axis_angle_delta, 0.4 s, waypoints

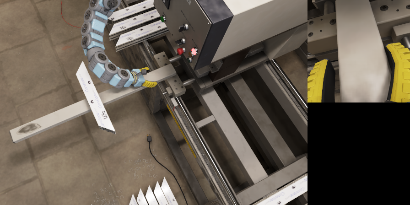R 506 34 908, 1 81 -59, 100 0 1, 74. Base. Camera 1108 -342 2293, -31 21 -93, 45 89 5

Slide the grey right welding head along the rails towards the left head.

position: -2.7 0.0 -0.2; rotation: 0.35 0.67 -0.66 0.6; gripper: 6.9
base: 0.0 0.0 0.0
